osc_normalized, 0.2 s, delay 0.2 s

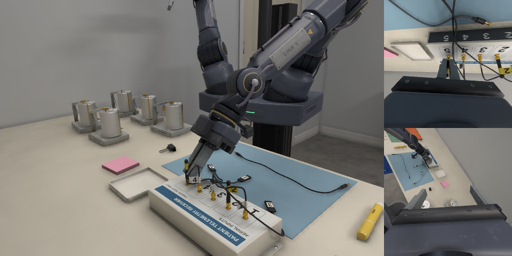R 388 -204 471, 68 43 -59, 71 -58 40, 110. L 683 196 71, 60 -23 -77, 36 93 0, 6. Camera 1085 553 346, -72 -62 -32, -65 76 -4

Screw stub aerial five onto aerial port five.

[0.001, 0.003, 0.000, 0.000, 0.000, 0.001, -1.00, 0.004, 0.014, 0.006, -0.010, -0.009, -0.150, 1.00]
